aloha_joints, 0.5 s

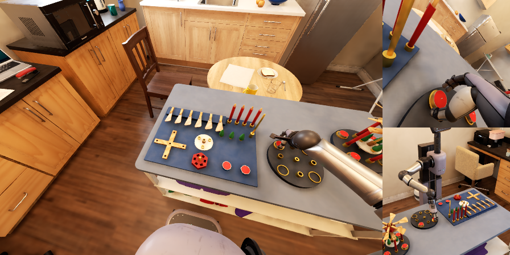R joints 82 73 82 103 -131 -54 68, 533 -322 44, 2 2 -100, 93 -37 1, 48, tips 13 9 104, 20 70 105, 5 70 105, -8 34 53. Torso joints 743. Base. Camera 122 14 607, 58 14 -81, 23 -97 0
[1.435, 1.277, 1.424, 1.791, -2.289, -0.945, 1.192, 0.59, 0.013, 0.009, 0.104, 0.020, 0.070, 0.105, 0.005, 0.070, 0.105, -0.008, 0.034, 0.053, 0.743, 0.000, 0.000, 0.000]

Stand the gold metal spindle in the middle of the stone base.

[1.411, 1.260, 1.458, 1.938, -2.393, -0.997, 1.700, 0.38, 0.013, 0.022, 0.103, 0.020, 0.061, 0.104, 0.005, 0.062, 0.104, -0.008, 0.034, 0.053, 0.743, 0.000, 0.000, 0.000]
